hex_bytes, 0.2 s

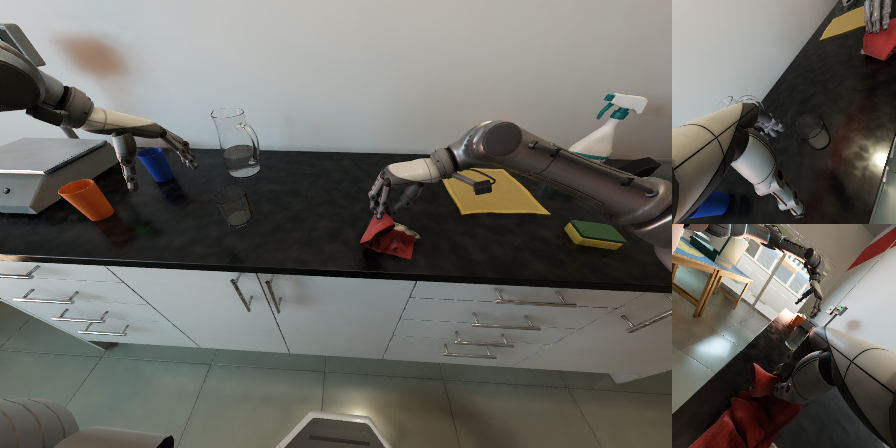R 107 338 401, -34 94 1, -94 -34 2, 3, tips 16 36 135, 26 54 136, 7 57 137, -11 53 132. L -377 257 435, 0 100 0, -57 0 -82, 104, tips 9 10 133, 25 -112 135, 7 -112 135, -11 -113 132. Base. Head 5 43. Camera 582, 0 68 73, 100 0 0

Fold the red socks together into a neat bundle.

8027437E37128B067BFFF800800800800800800800800800800800800800800800800800800000800800800800800800800800800800800800800800800800800
